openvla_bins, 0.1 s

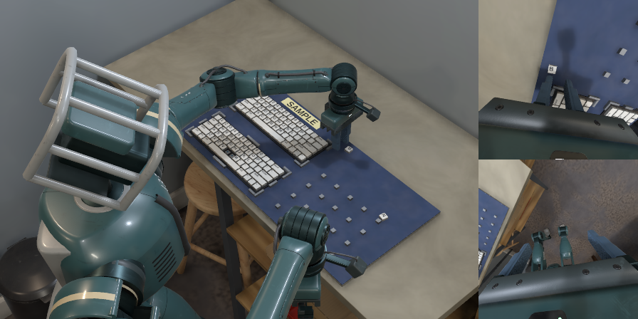R 117 249 1280, 7 69 72, -5 73 -68, 110. L 261 -46 1882, 6 70 72, -72 52 -45, 24. Base. Camera 1395, -7 -69 -72

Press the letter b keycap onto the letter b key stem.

128 128 128 128 128 128 255 131 129 128 128 128 128 56 128 128 128
